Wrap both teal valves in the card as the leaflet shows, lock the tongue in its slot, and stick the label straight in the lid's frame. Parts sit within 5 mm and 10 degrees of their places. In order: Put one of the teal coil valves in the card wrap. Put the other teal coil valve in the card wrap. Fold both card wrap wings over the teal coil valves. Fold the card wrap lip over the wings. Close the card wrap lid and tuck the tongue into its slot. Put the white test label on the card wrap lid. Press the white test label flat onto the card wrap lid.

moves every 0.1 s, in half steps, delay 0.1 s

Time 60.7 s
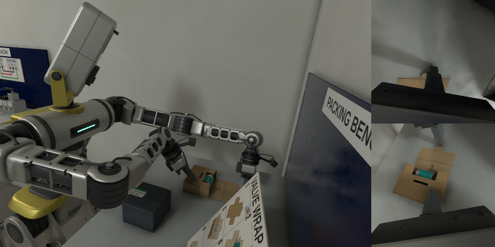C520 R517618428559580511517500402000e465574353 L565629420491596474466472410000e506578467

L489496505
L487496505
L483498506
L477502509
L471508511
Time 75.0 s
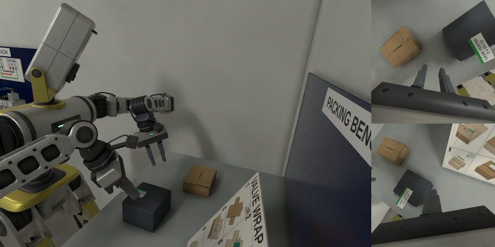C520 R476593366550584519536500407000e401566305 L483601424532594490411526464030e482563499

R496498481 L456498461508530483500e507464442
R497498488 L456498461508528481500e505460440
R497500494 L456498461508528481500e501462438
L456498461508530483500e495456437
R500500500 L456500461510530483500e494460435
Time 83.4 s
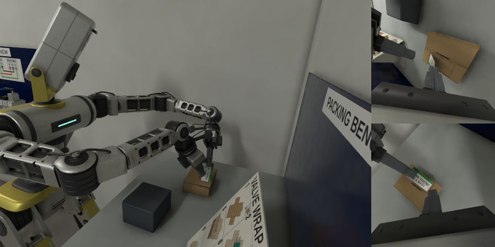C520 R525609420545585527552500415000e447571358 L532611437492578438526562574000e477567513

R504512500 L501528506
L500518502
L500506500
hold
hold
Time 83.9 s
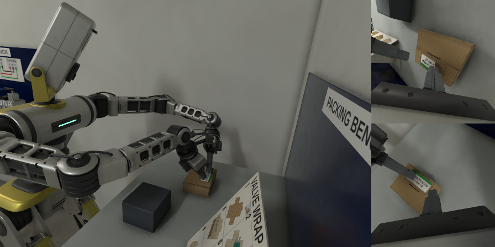C520 R526611420545585527552500415000e447572358 L532615439492578438526562574000e477569513

R509504513
R517508528
R519512541
R520516539
R513522528
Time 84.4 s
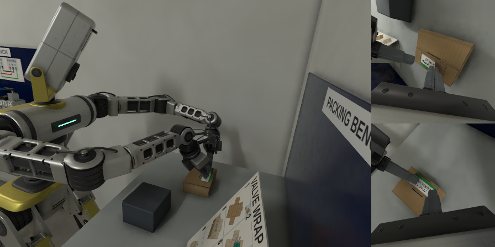C520 R529613426545585527552500415000e448572365 L532615439492578438526562574000e477569513

R507524513
R503520504
R502516502
hold
L500502500500500500512
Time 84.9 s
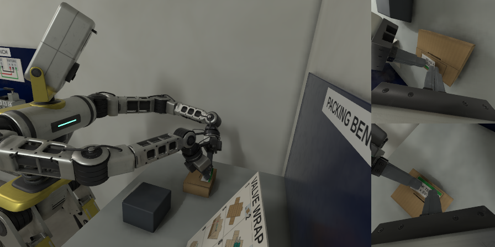C520 R531617429545585527552500415000e448573371 L532615439492578438526562574000e477569513

hold
R500510500500500500500
hold
L502498502
L503486512
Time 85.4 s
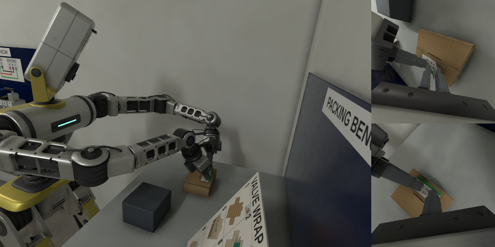C520 R531617429546584528552500415000e448574371 L532615439492578438526562574012e477569513

L505468525500500500520
L505452539
R500508500 L504444551500500500528
R500498500 L505438559
R502488504 L503440559500502502508
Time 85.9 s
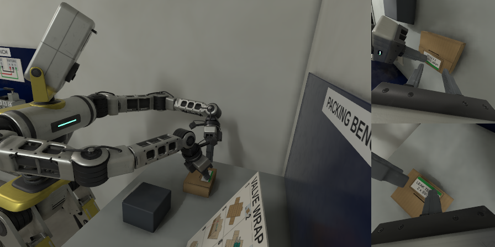C520 R531617429546584528552500415000e448574371 L533606447492578438526562574058e475565517

R507484523504500497500 L501454544
R511492540507500491500 L501472526500500500500
R511510529 L501488512
R505522511
R500516500
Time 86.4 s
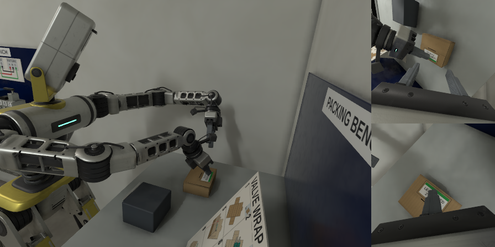C520 R533616435549582530552500415000e448573375 L533595457492578438526562574066e473562520

R500506500
R500498500
R500488502500500500500
R507484523505500491500
R511490540510500485500
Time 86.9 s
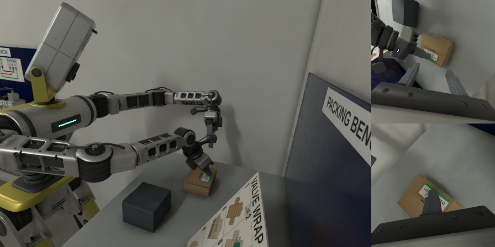C520 R533616436549582530552500415000e448573375 L533595457492578438526562574066e473562520

R508510531
R505522509502500496500
R502518500
hold
hold
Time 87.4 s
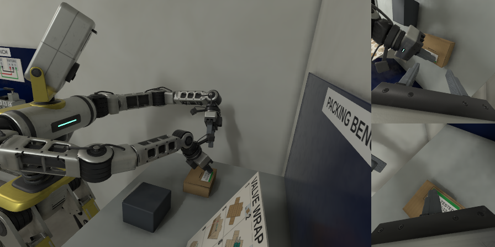C520 R535617441555576534552500415000e448575378 L533595457492578438526562574066e473562520

hold
hold
L502502500
hold
hold
L502502500
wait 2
R498490496
R495470491498500502518
R479454469498500504500
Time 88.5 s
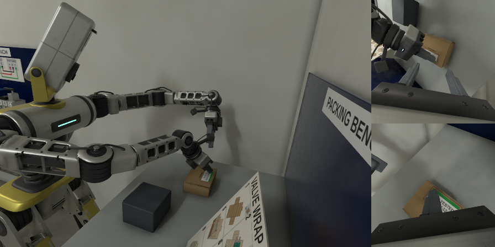C520 R535615441555577534552500415000e448574376 L534596457492578438526562574066e473562520

R464452445495500507537
R456452430495500509500
R452454428495500509518
R452456428495500509500
R456458432495500509509
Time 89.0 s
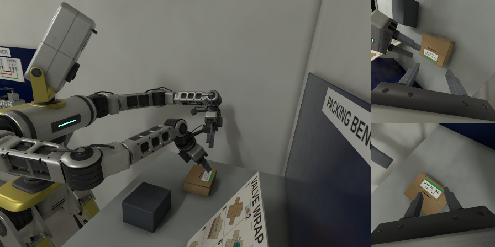C520 R525604427551581531552500415055e447569359 L534595457492578438526562574066e473562520

R464466445495500507500
R473476458497500506500
R483486474497500506500
R491492487
R497496494
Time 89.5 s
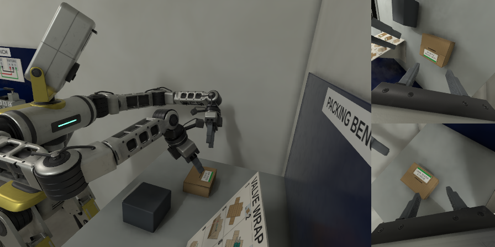C520 R516596414546585528552500415064e444564347 L533595457492578438526562574066e473562520

R498498498500500500503
hold
hold
hold
hold
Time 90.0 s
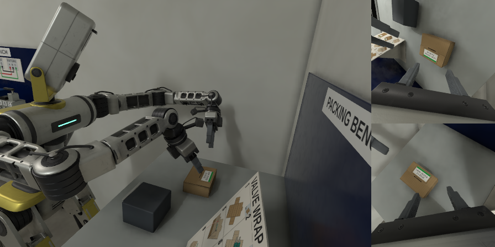C520 R516595413546585527552500415067e443564346 L534595457492578438526562574066e473562520

hold
hold
hold
hold
hold
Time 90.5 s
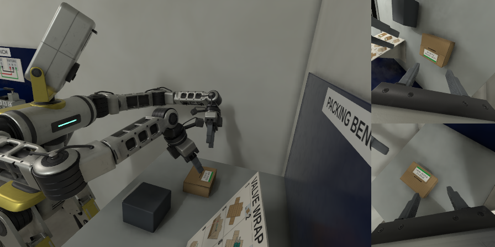C520 R516595413546585527552500415067e443564346 L534595457492578438526562574066e473562520

done
